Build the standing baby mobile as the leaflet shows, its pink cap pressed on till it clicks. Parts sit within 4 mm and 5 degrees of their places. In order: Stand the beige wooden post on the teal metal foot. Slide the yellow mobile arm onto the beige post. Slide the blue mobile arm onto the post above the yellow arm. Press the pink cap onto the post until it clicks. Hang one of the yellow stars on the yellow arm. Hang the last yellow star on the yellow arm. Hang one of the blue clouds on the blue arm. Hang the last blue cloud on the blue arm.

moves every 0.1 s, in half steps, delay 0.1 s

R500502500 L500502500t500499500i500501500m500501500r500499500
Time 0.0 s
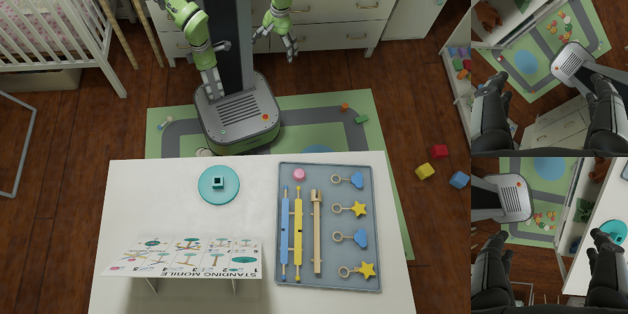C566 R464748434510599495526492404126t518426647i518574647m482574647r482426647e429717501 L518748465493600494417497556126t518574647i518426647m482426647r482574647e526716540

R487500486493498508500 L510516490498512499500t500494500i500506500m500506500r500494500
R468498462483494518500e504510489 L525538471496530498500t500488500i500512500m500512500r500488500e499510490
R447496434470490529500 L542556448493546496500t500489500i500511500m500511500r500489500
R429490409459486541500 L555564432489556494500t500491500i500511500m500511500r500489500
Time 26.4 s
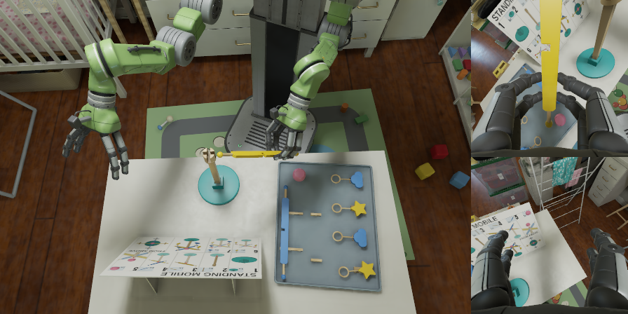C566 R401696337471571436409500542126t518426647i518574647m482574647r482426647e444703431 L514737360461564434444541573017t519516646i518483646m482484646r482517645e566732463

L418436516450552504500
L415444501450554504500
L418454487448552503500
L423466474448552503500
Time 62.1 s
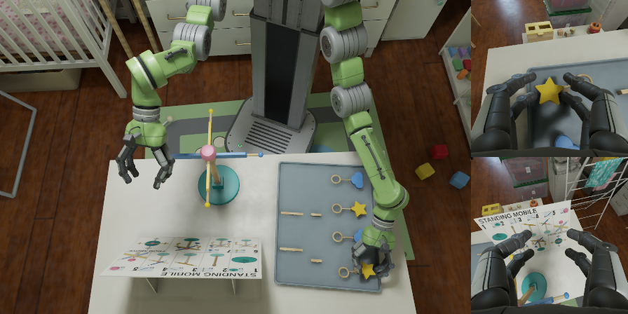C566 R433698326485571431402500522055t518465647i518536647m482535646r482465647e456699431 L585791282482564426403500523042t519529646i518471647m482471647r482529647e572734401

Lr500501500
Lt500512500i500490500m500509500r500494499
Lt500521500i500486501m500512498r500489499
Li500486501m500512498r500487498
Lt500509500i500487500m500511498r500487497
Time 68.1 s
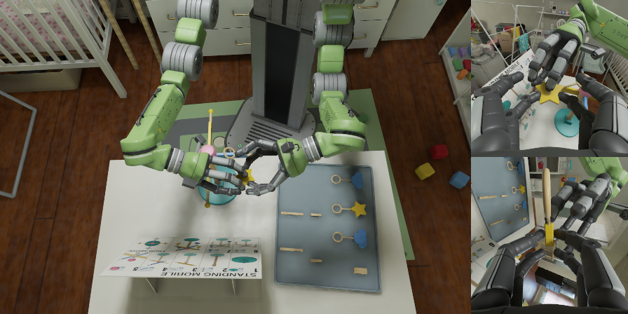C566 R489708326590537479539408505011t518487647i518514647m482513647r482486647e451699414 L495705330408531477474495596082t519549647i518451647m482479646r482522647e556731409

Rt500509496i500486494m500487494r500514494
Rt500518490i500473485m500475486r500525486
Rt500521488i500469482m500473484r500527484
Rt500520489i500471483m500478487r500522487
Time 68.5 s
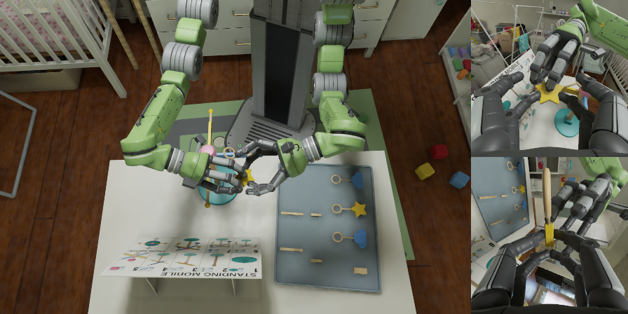C566 R489708326590537479539408505006t518489646i518512646m482505643r482495643e451699414 L495705330408531477474495596082t519549647i518451647m482479646r482522647e556731409

Rt500522489i500468482m500476486r500524486
Rt500522488i500467481m500475485r500525484
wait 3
Ri500468482m500476486r500524486
R499498506
hold
Rt500521489i500469482m500477486
hold
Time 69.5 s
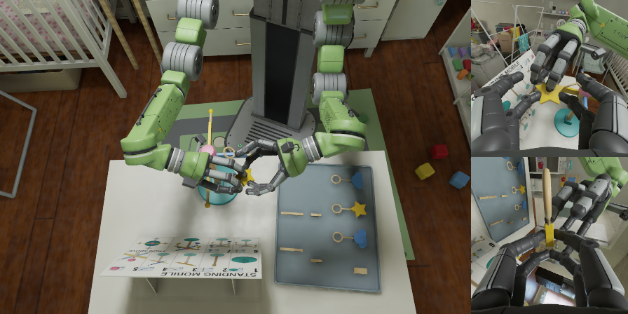C566 R489708326590537479539408505006t518490646i518511646m482505643r482495644e451699414 L495705331408531477474495596082t519549647i518451647m482479646r482523647e556731409

Ri500470483m500478487r500523487
Lt500493500i500506500m500499500r500499500
Rt500520490r500522487 Lt500488500i500511500
Lt500487500i500512500
Ri500471484m500479488 Lt500488500i500512500
Lt500499500i500503500m500501500r500497499
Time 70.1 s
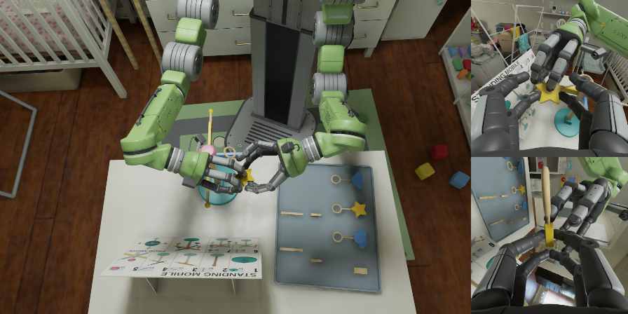C566 R489708326590537479539408505006t518489646i518511646m482505643r482495644e451699414 L495705330408531477474495596059t519536647i518462647m482478646r482524647e556731408

Lt500497499i500507499m500510497r500488496
Rt500519491i500472485m500480489r500521488 L515496506t500495500i500506500m500493500r500506499
L539488512m500490500r500508499
R489496508i500473485 L563482519501496498500m500490500r500508499
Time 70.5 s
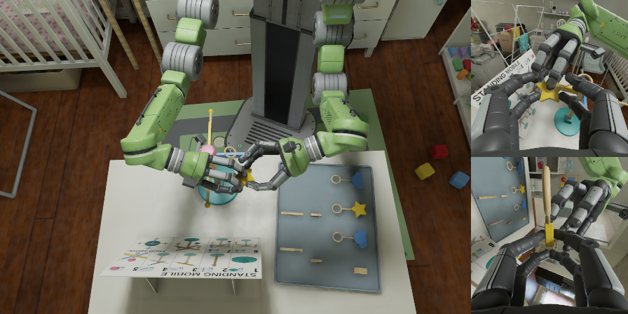C566 R489708326590537479539408505006t518489646i518511646m482505643r482495644e451699414 L497705331408531477474495596045t519530646i518469646m482476646r482525646e557731409

R474488513t500518491m500481489r500520489 L581484519503490495500m500496500r500503500
R471474528509506496500i500474486m500482490r500519489 L596494516505484491500m500501500r500500501
R482460549528520483500t500517491r500518490e492502511 L609506510506478489500m500502500e531506506
R498448570538526477500i500475487 L614520504507476488500r500499500
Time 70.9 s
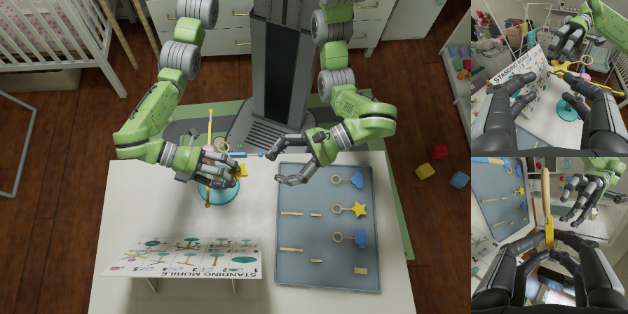C566 R485704330590536477537407498006t518489646i518511646m482505643r482495644e449700416 L516703333412535469465494593041t519529647i518471647m482470646r482530647e562730411

R512438586538524477500 L615532499507478488500r500499500
R521432594536518481500 L612542495506480489500
R526432594534514484500 L609548494506482489500
R533436593535514485500 L607556493506482489500
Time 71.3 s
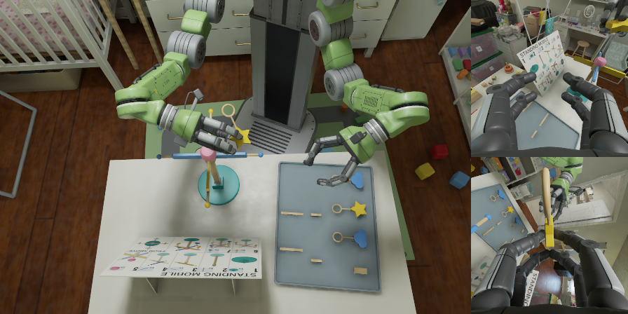C566 R488690347591530470520407468006t518490646i518511646m482505643r482495644e451707430 L541710332421543457450493586041t519529647i518471647m482471646r482529647e568732415

R540442593539514487500 L604560493505484491500
R552452592542516489500 L603564495504484493500
R566462591550518491500 L603566495504486493500
R573484588555518496500 L601568494503486490500
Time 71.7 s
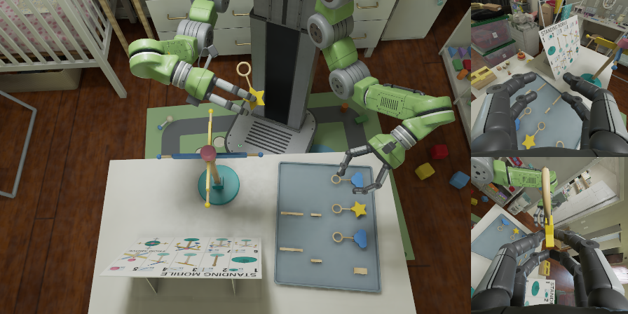C566 R497679366589531467506420440006t518490646i518511646m482505643r482495644e456709443 L564723330428549450440494580041t519529647i518471647m482471646r482529647e574733417

R574512586555516500500 L599570495503486490500
R562540587553516504500 L594572495504486493500
R546560587547516505500 L592574494504484493500
R532574584542514507500 L591576496505484491500
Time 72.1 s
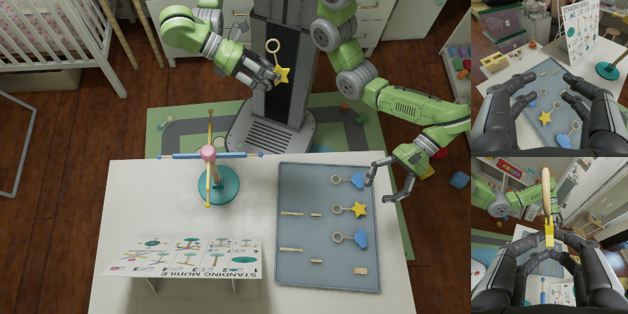C566 R512683384584544470496449414006t518490646i518511646m482505643r482495644e464710456 L585738328436553445433494574041t519529647i518471647m482471646r482529647e579734418

R522584581536512509500 L589578496503484490500
R516588579534510509500 L587582495503484490500
R512592577531510510500 L585586494506482489500
R509594576529510509500 L581584494506482489500
